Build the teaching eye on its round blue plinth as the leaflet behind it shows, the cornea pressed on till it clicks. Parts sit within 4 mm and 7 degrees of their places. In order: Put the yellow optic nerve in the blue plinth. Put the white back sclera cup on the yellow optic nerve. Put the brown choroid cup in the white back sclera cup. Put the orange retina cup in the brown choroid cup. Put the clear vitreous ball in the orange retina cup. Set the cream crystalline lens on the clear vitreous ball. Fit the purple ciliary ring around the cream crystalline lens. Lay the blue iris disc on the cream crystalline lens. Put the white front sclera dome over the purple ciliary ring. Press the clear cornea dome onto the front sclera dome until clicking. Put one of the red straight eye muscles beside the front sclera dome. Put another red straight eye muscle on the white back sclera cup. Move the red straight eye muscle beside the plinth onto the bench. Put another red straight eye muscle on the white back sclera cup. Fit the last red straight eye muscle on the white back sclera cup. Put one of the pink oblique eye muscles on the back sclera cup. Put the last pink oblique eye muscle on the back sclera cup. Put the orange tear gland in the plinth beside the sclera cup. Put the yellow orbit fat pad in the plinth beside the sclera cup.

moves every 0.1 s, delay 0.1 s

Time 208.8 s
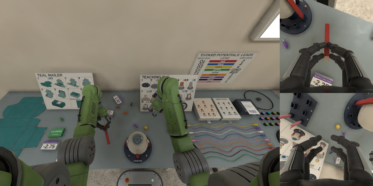C550 R519651339492599509420499440023t519481647i518520647m482520647r482481646e539618264 L437672322516590458406500465000t518506646i518493646m482487647r482516646e440608272 E500550

hold
L502498499503500502500
L503496501508500503500
L504493503514501505500
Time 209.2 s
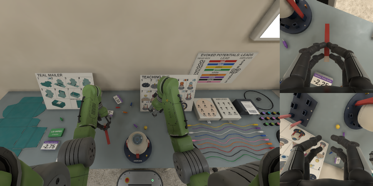C550 R519651339492599509420499440023t519481647i518520647m482520647r482481646e539618264 L438672323514592463406500465000t518506646i518493646m482487647r482516646e440610269 E500550

L506491505520502507500
L507491505525503508500
L507492505527505509500
L506493505528506508500
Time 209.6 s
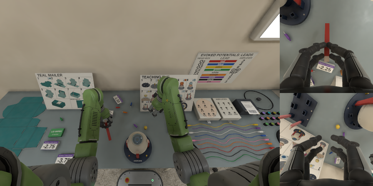C550 R519651339492599509420499440023t519481647i518520647m482520647r482481646e539618264 L439669326503600492405500469000t518506646i518493646m482487647r482516646e443617257 E500550

L505496506528506507500
L504499506528507507500
L503501505528507506500
L502503503528507505500
